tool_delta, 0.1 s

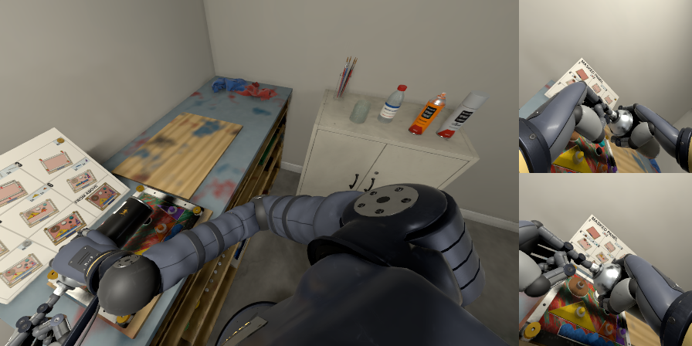R -354 426 112, -42 89 19, -83 -46 31, 32, tips 10 23 122, 19 75 124, 4 65 124, -12 71 121, -28 102 103. L -362 402 46, 0 -9 100, 97 24 2, 0, tips 21 -44 81, 17 -49 125, 6 -43 75, -10 -40 66, -22 -39 60. Base. Head -40 49. Camera 1499, 0 75 66, 100 0 0

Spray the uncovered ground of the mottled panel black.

R518499496500499498485t507525494i501485498m501496498r500497499l500500500 L499499496499500500500t501500500i500504499m500500500r500500500l500500500 B500500500 E499500
